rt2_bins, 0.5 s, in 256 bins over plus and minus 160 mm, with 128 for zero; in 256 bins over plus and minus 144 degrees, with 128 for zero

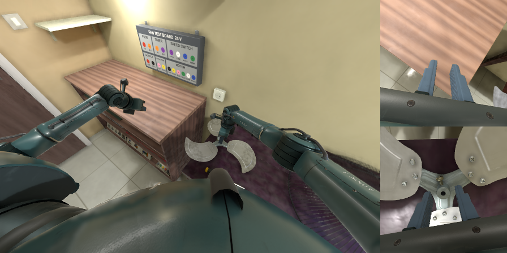R 573 -77 786, 0 3 -100, 97 -22 -1, 38. L 550 362 960, 61 0 -79, 1 -100 0, 23. Base. Head 11 49. Camera 106 16 1393, 65 13 -75, 20 -98 0

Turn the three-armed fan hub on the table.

0 128 128 117 128 128 128 167 128 128 128 128 128 128 202 128 128 128 128 128
